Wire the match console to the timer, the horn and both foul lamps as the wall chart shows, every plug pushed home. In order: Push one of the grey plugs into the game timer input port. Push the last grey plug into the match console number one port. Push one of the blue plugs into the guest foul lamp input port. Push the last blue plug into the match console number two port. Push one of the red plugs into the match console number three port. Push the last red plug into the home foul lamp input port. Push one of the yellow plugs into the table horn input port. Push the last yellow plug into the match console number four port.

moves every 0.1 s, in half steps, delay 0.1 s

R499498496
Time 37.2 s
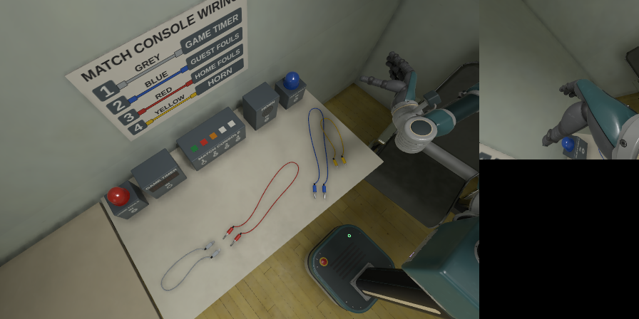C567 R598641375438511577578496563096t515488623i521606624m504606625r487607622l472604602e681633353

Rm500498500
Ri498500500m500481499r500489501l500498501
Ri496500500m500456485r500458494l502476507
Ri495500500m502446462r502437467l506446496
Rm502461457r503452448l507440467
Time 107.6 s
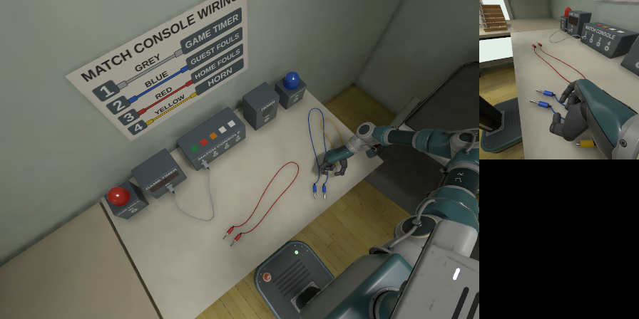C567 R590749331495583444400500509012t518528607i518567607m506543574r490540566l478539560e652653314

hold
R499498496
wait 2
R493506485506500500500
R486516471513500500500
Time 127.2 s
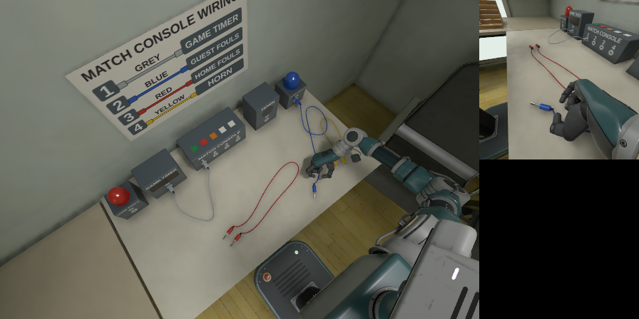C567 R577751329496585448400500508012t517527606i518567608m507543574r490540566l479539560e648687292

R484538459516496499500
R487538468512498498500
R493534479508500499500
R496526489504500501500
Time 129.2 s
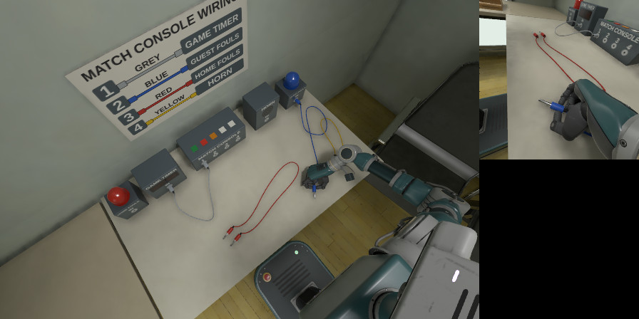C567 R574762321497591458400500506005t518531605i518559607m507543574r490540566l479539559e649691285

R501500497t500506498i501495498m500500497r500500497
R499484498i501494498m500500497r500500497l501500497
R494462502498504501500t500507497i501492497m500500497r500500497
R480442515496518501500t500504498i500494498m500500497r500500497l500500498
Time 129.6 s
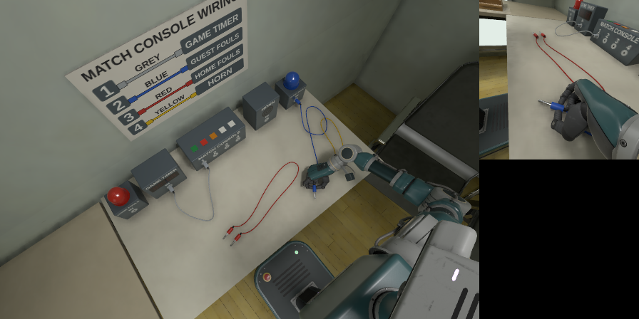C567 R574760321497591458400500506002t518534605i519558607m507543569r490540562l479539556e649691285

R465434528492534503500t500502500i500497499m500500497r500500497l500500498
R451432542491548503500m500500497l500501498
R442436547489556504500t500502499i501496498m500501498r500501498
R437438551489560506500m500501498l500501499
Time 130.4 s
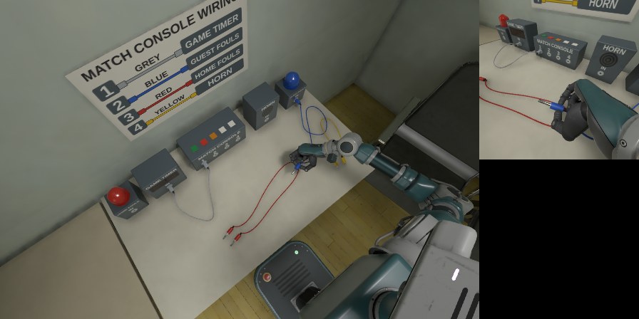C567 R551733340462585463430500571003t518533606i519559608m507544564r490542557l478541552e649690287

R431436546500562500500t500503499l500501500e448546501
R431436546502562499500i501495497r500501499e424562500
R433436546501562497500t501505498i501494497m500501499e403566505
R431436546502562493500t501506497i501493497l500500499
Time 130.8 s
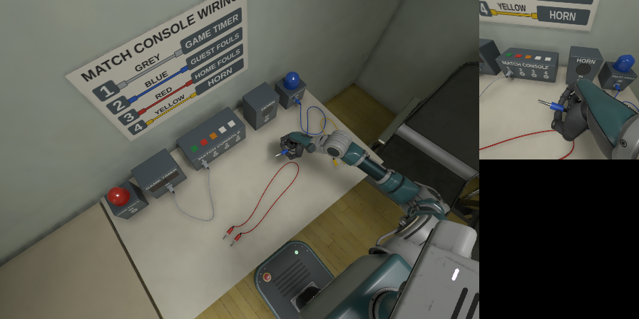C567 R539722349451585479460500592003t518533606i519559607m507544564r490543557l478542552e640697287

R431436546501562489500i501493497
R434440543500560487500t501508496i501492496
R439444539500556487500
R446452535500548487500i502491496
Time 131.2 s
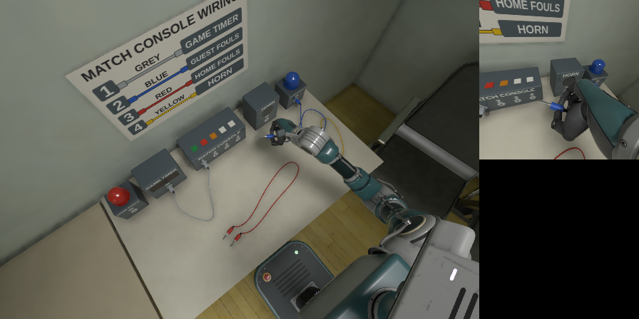C567 R526710359452588500501501600003t518534606i518558608m507545563r490543556l478542551e615707293

R454460528501538489500t501508496
R466470520501528491500t501507497i502492497
R477476512502520493500t500504499i500495498m500500499r500500499
R487486504501512496500i500496498m500499500
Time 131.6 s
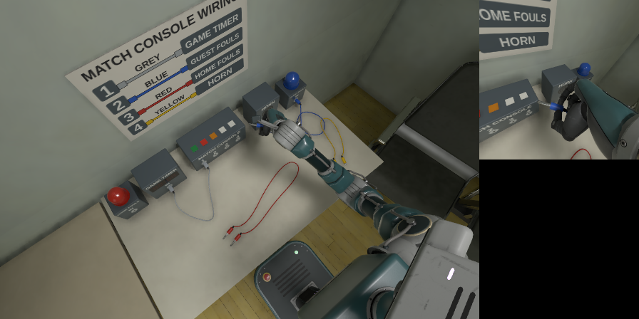C567 R518703365459591511526500597003t518534606i520558608m507545563r490543556l478542551e594705300

Rr500500501l501500501
Rt501504498m500500501
Rm500500501
hold
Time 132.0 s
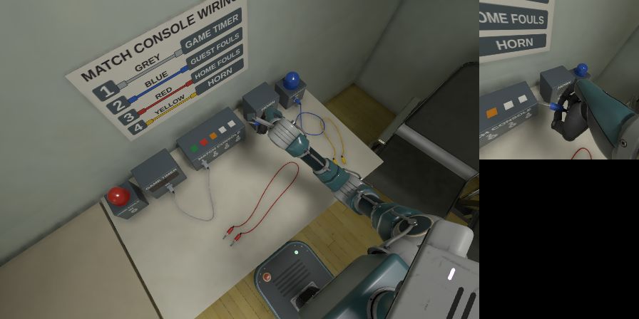C567 R517702366461591513530499596003t518533607i519558608m507545563r490543557l478542552e590704302

hold
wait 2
B496507500
B490519500
B483535501
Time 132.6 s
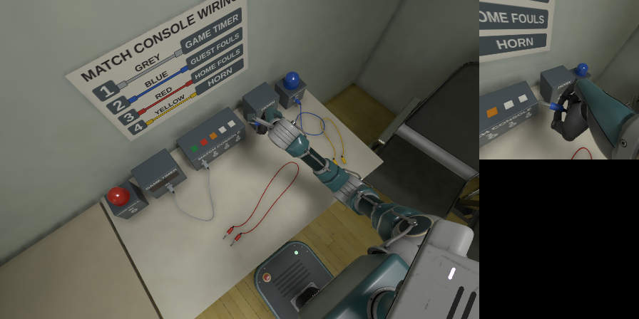C567 R516702365461591512529500596003t518533607i519558608m507545564r490543557l478542552e589704301

B477547501
B473554501
B471556501
B472554501
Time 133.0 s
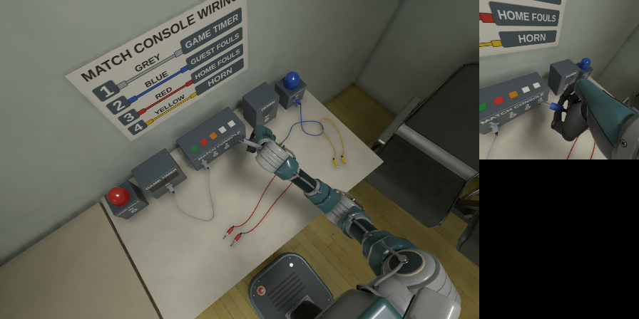C567 R504701342461591513529499596003t518533607i519558608m507545564r490543557l478542552e578705279

B476548501
B481537500
B488524500
hold
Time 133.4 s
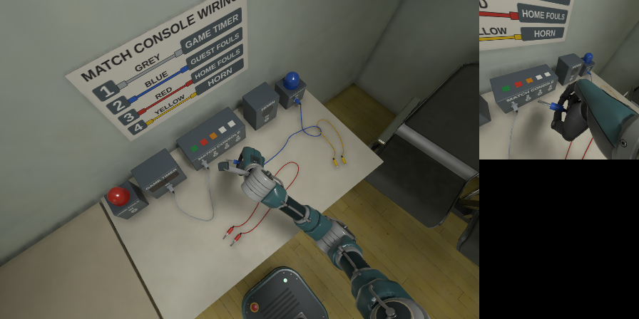C567 R496701327461591513529499596003t518533607i519558608m507545564r490543557l478542552e571704265

hold
hold
hold
hold
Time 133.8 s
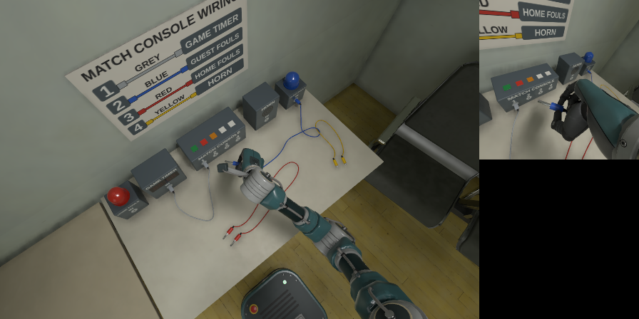C567 R497702327461591512529500596003t518533607i519558608m507545564r490543557l478542552e570704263

hold
hold
hold
hold
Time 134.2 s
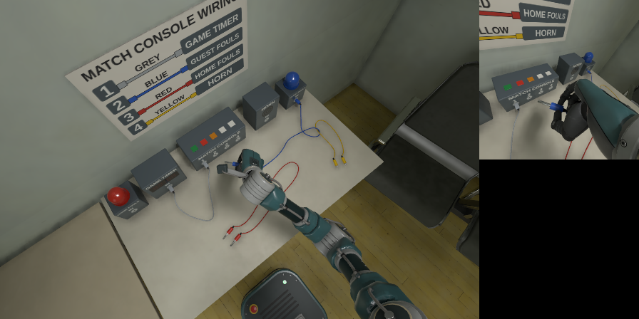C567 R496702326461591512529499596003t518533607i519558608m507545564r490543557l478542552e570705263

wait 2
R499502496
R499512496e500512500
R499526496e501528502
R499538498e501542502
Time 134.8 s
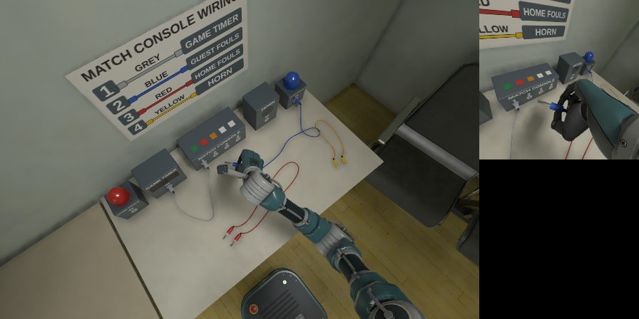C567 R496703326461591512529499596003t518533607i519558608m507545564r490543557l478542552e570705262

R499548498e502546499
R501554497e503548495
R501552496e503548497
R499548498e502546499
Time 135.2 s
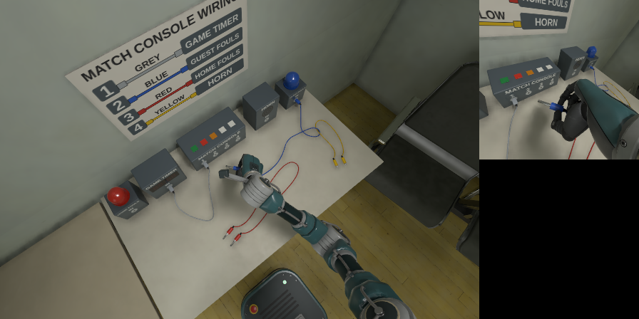C567 R496714326461591512529499596003t518533607i519558608m507545564r490543557l478542552e570714262

R499542498e499544503
R499542498e498544501
R501540496e500544500
R499542496e500544500
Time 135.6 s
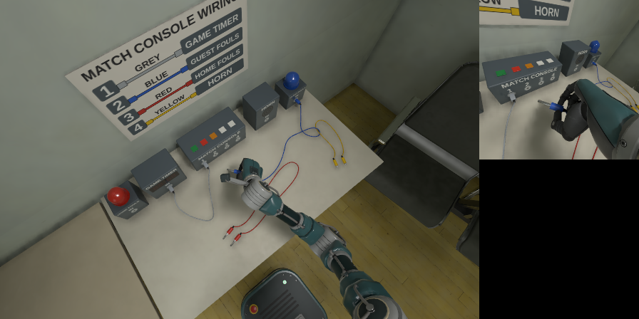C567 R496723326461591512529499596003t518533607i519558608m507545564r490543557l478542552e570723262

R499542498e501544502
R499544498e501544502
R501544497e500544500
R501544496e500544500
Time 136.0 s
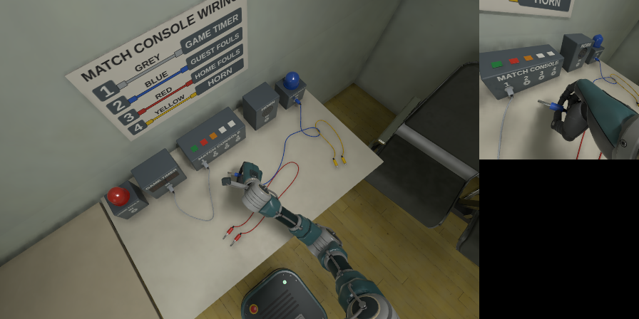C567 R496732326461591512529499596003t518533607i519558608m507545564r490543557l478542552e570732262

R499542496e500544500
R499534498e497542505
R499522498e496534508
R499510498
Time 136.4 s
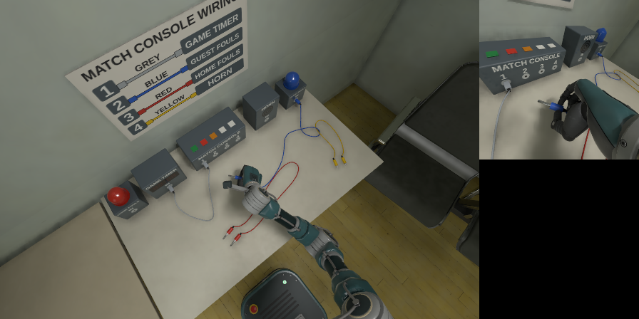C567 R496740326461591512529499596003t518533607i519558608m507545564r490543557l478542552e570741262

hold
hold
hold
hold
hold
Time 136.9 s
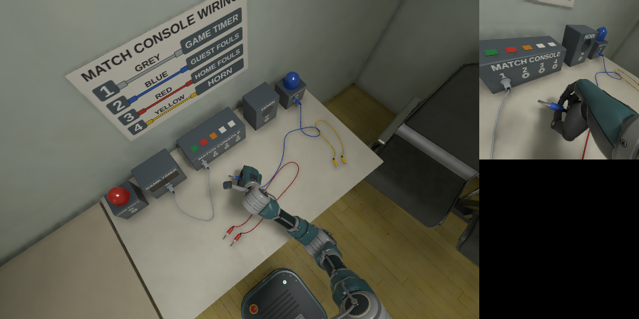C567 R496741326461591512529499596003t518533607i519558608m507545564r490543557l478542552e570743263

R496500501501508502500
R489502506501518502500
R480506509503530503500
R475510513503538503500
R472518516503546503500t501504498i500495497r500499500
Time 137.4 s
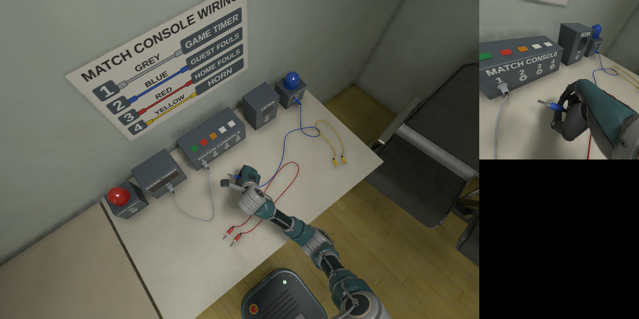C567 R494742328461590519543499590003t518533607i519558608m507545564r490543557l478542552e562743261

R468524523500552500500
R463534527499552496500
R461536530496546495500t501505498i501494497r500500499
R463534534497532497500t501506498m500500499r500501499
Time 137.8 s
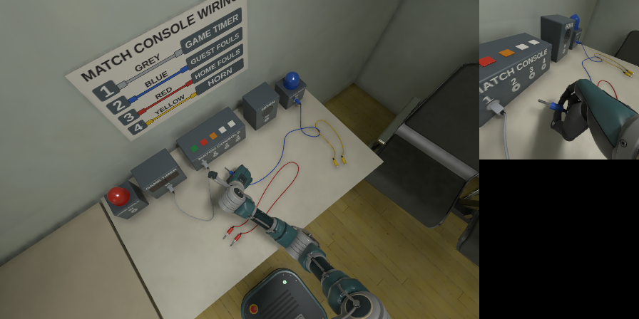C567 R487747334470591530571500571003t519533607i518558608m507545564r490542557l478542552e546739261

R465526539499518498500t501507497i501493496l500500499
R472518535t501508496i502492496
R479510526500502500500t501509496
R489504512r500500499
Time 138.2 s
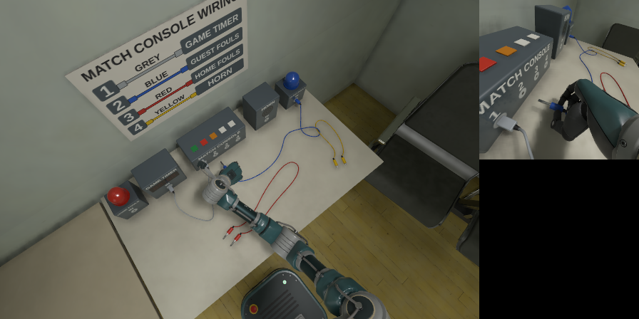C567 R481752341475591533579499562003t519533607i518558608m507545563r490543556l478542551e538734263

Rt501506497i500494497
R499498498t501503498i500496498
Rr500500501l500500501
Rm500500501
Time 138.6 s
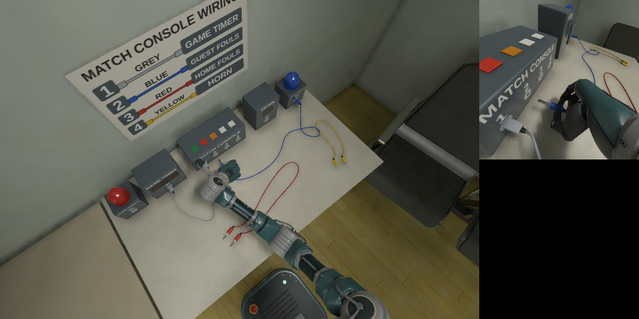C567 R480753343475591532579500562003t519533607i518558608m507545563r490543556l478542551e537733263

Rt500504498l501500501
hold
R498498501
R493498511502496499500t500503499i500496498m500500501r500499501l500499501e500490513
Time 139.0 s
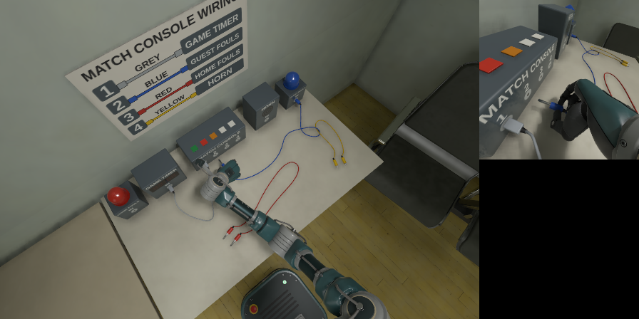C567 R480753343475591532579500562003t519533607i519558608m507545564r490543557l479542552e537732264

R489496516
R489496518500496500500m500500502
R491498509r500500501
R495498504i501497498l501500501
